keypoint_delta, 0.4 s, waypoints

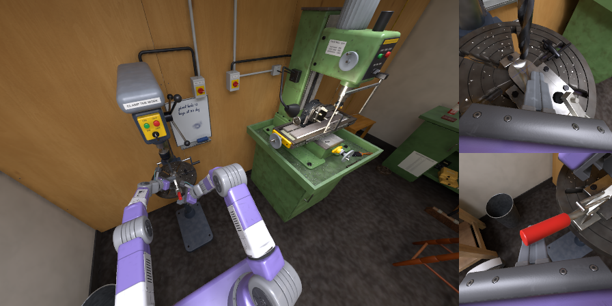R -284 809 443, -76 65 -5, -7 0 100, 0. L -364 804 603, 31 58 75, 92 1 -38, 0. Camera 1815, 0 69 72, 100 0 0

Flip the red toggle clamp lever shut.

R482444516514513490512514499 L501510500503504494495504498
